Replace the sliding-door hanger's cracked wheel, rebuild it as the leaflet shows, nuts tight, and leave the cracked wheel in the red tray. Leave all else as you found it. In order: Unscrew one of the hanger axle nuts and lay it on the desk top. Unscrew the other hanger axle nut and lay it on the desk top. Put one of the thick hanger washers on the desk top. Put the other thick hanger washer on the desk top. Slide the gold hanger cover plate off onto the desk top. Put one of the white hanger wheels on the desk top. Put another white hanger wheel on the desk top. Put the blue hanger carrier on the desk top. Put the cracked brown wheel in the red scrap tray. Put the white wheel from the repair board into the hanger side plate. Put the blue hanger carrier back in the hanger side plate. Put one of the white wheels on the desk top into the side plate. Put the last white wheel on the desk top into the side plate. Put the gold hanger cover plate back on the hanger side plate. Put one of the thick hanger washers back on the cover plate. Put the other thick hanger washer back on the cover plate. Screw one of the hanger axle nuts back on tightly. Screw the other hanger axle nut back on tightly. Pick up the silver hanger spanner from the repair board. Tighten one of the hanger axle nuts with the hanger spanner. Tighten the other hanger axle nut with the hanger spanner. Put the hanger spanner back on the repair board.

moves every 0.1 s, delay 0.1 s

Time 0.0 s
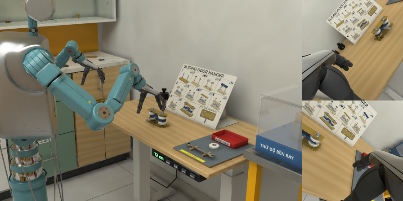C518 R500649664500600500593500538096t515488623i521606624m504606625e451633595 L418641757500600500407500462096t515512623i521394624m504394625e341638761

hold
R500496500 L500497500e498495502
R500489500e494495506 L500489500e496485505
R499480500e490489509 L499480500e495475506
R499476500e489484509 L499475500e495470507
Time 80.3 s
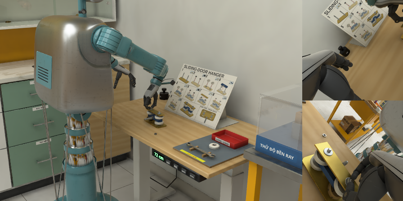C518 R499674738500600500441500419002t518534606i518558607m507544567e505602695 L460656790500600500404500471096t515512623i521394624m504394625e367627785

R499500499500486499500
hold
hold
R500501500m500500499
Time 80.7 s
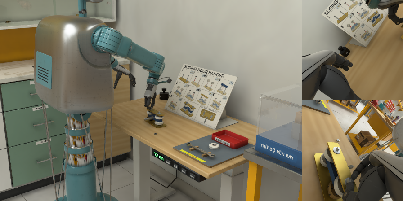C518 R499674738500600501460501408002t518534606i518557607m507544567e503600698 L460656790500600500404500471096t515512623i521394624m504394625e367627785

Rt500501500i500499500
Rt500499500i500501500m500500501
Rt500498500m500500501
Rt500497501i500502500
Rt500497501i500503500
Rt500497500
Rt500499499i500503500m500500502
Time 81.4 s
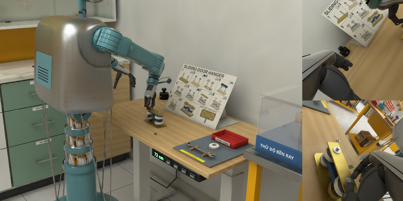C518 R499674738500600500460500409006t518531607i518560608m507544567e503600698 L460656790500600500404500471096t515512623i521394624m504394625e367627785

R500500500500504500500i499503500m500500504
R500500501500524500500t499501500m500500505
R500500501500546500500m499500504
R501500501500556501500m499500503
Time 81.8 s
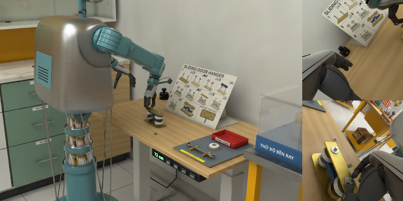C518 R499674738501600500447501415009t518530606i518563608m507543571e504601697 L460656790500600500404500471096t515512623i521394624m504394625e367627785

R502500501500558501500
R502500501500559500500e524512451
R501500501501559500500
R501500501501559500500
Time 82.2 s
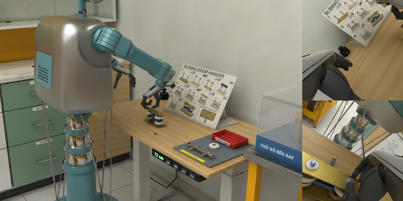C518 R500674739501600499401501483009t517530606i518564608m506543574e513606681 L460656790500600500404500471096t515512623i521394624m504394625e367627785

R502500500501558501500
R502499499501556501500e506507447
R501500499501554500500e500508453
R500500499501552500500
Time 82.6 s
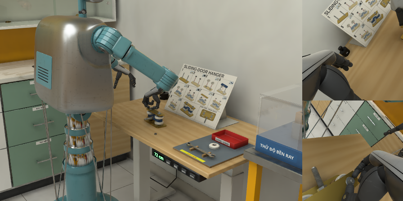C518 R501674739501600499422501563009t517530606i518564608m506543574e517611658 L460656790500600500404500471096t515512623i521394624m504394625e367627785

R500499500502550500500
R500499500502549500500
R499500499501551500500e469531484
R499500499500554499500
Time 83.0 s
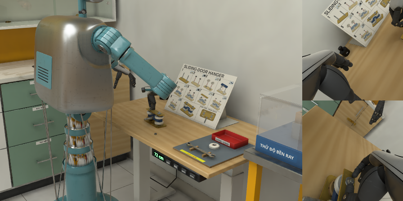C518 R501674738500600499486501599009t517530606i518564608m506543574e513616644 L460656790500600500404500471096t515512623i521394624m504394625e367627785

R500500499500556499500
R501499499501558498500
R500500498500559498500
R499500498500559499500e451522539
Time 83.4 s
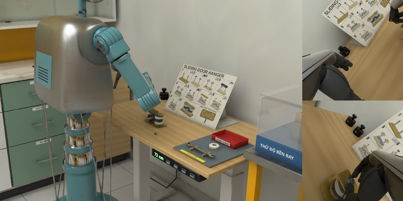C518 R501674738499600500562501579008t517530606i518564608m506543574e495631646 L460656790500600500404500471096t515512623i521394624m504394625e367627785

R498500499499559499500
R497499499499552499500
R497499500499530499500
R498500500499510499500
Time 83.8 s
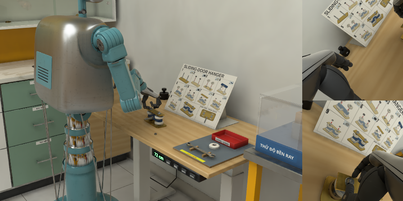C518 R501674737499600501600501507009t517530607i518564608m506543574e476638662 L460656790500600500404500471096t515512623i521394624m504394625e367627785

hold
hold
Rt500504500i500496500
Rt501505500i501495500
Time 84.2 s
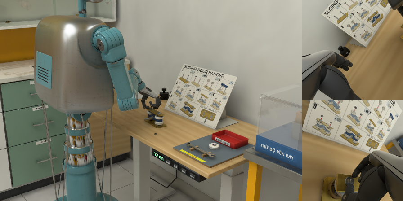C518 R500674737500600500600500498009t517530607i518564608m506543574e474638665 L460656790500600500404500471096t515512623i521394624m504394625e367627785

hold
Rt501500500i500495500
Rt500497500i500495500
Rt500498499i500499499
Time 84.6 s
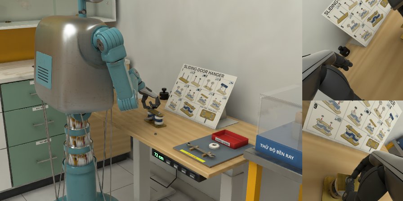C518 R500674737500600500600500499003t518533607i518559608m506543574e474638665 L460656790500600500404500471096t515512623i521394624m504394625e367627785

R500500500t500502498i501499498m500500499
Ri500499498m500500497
R500500500500493500500i500497499e508499495
R501499501499472500500m500500497
R502499502499452500500t500501500m500500497
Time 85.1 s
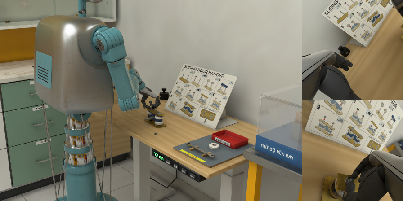C518 R500674737500600500600500508002t518534605i518558607m506543571e475638664 L460656790500600500404500471096t515512623i521394624m504394625e367627785

R501499502500443500500m500500497e544488457
R501500502500441501500m500500497
R500500502500441501500t500502499m500501498
R500500502500441501500
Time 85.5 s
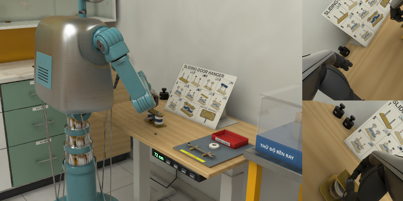C518 R501674738501600498562501578002t518534606i518558608m506543567e492633648 L460656790500600500404500471096t515512623i521394624m504394625e367627785

R500500502500443502500
R499500502500445502500
R499499502501447502500
R499499502501449502500
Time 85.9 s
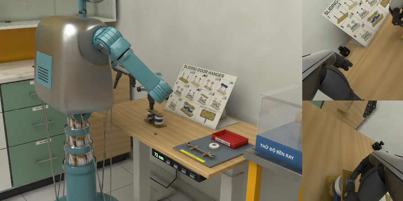C518 R501674738501600498484502599002t518534606i518558608m506544567e510619644 L460656790500600500404500471096t515512623i521394624m504394625e367627785

R499499502500451502500e518477530
R499500501500450501500
R498500501500448501500
R498500501500444501500
